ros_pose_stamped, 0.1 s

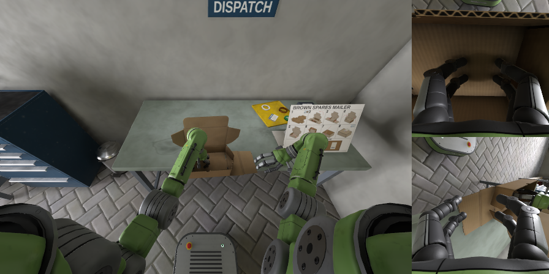R 450 -292 92, -4 64 -76, -5 76 64, 62, tips 18 -41 147, 18 37 147, -18 36 147, -18 -37 147. L 503 40 18, 1 0 -100, -7 100 0, 49, tips 19 33 147, 18 -32 146, -18 -32 147, -18 33 147. Base. Head 0 50. Camera 103 -1 740, 64 0 -76, 0 -100 0
right_pose: {position: {x: 0.4499, y: -0.2921, z: 0.0917}, orientation: {x: 0.031, y: -0.939, z: -0.343, w: 0.011}}
right_gripper: {position: 0.0617}
right_thumb: {thumb_x: 0.0184, thumb_y: -0.0411, thumb_z: 0.1472}
right_index: {index_x: 0.0184, index_y: 0.0366, index_z: 0.1467}
right_middle: {middle_x: -0.0184, middle_y: 0.0364, middle_z: 0.1467}
right_ring: {ring_x: -0.0184, ring_y: -0.0366, ring_z: 0.1469}
left_pose: {position: {x: 0.5030, y: 0.0395, z: 0.0177}, orientation: {x: -0.035, y: 0.999, z: 0.000, w: 0.005}}
left_gripper: {position: 0.0494}
left_thumb: {thumb_x: 0.0187, thumb_y: 0.0333, thumb_z: 0.1471}
left_index: {index_x: 0.0184, index_y: -0.0321, index_z: 0.1464}
left_middle: {middle_x: -0.0184, middle_y: -0.0318, middle_z: 0.1467}
left_ring: {ring_x: -0.0184, ring_y: 0.0333, ring_z: 0.1468}
base: {forward: 0.0000, left: 0.0000, turn_left: 0.000}
head: {pan: 0.000, tilt: 0.872}

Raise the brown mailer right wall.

right_pose: {position: {x: 0.4519, y: -0.2923, z: 0.0907}, orientation: {x: 0.031, y: -0.939, z: -0.343, w: 0.012}}
right_gripper: {position: 0.0481}
right_thumb: {thumb_x: 0.0184, thumb_y: -0.0331, thumb_z: 0.1452}
right_index: {index_x: 0.0184, index_y: 0.0206, index_z: 0.1437}
right_middle: {middle_x: -0.0184, middle_y: 0.0214, middle_z: 0.1437}
right_ring: {ring_x: -0.0184, ring_y: -0.0215, ring_z: 0.1439}
left_pose: {position: {x: 0.4997, y: 0.0406, z: -0.0008}, orientation: {x: -0.035, y: 0.999, z: 0.001, w: -0.001}}
left_gripper: {position: 0.0511}
left_thumb: {thumb_x: 0.0193, thumb_y: 0.0306, thumb_z: 0.1471}
left_index: {index_x: 0.0184, index_y: -0.0358, index_z: 0.1484}
left_middle: {middle_x: -0.0184, middle_y: -0.0369, middle_z: 0.1477}
left_ring: {ring_x: -0.0184, ring_y: 0.0320, ring_z: 0.1481}
